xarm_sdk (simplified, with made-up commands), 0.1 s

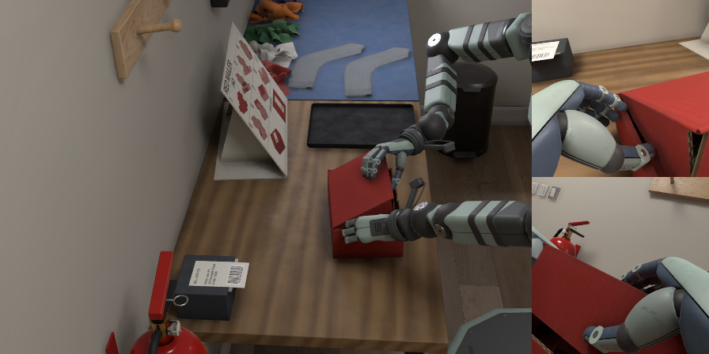R 461 6 127, 37 68 -64, 75 19 63, 49, tips 17 9 105, 18 70 105, 4 70 105, -10 71 102. L 507 132 87, 7 -70 -71, -100 -9 -1, 46, tips 18 -14 105, 19 -74 106, 3 -72 105, -11 -76 102. Base. Camera 634 1405 1105, 5 -82 -57, -100 -3 -5
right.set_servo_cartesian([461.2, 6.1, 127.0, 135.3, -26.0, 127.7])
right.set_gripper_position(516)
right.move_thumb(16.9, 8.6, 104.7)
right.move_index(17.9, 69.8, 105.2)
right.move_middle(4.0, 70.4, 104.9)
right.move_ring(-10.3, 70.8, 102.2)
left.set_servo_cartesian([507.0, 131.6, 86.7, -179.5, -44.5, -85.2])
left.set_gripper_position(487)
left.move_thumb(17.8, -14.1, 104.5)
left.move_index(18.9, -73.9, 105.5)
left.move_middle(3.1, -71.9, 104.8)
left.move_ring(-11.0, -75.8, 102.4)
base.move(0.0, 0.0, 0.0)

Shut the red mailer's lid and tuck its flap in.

right.set_servo_cartesian([460.3, 4.0, 117.8, 132.0, -24.5, 128.5])
right.set_gripper_position(360)
right.move_thumb(11.2, 11.9, 104.6)
right.move_index(17.9, 67.3, 105.2)
right.move_middle(3.0, 69.4, 104.9)
right.move_ring(-10.3, 69.8, 102.3)
left.set_servo_cartesian([505.0, 132.0, 79.9, -180.1, -44.1, -85.0])
left.set_gripper_position(506)
left.move_thumb(12.8, -10.4, 104.5)
left.move_index(17.9, -71.4, 105.5)
left.move_middle(3.1, -73.4, 104.7)
left.move_ring(-11.0, -76.0, 102.4)
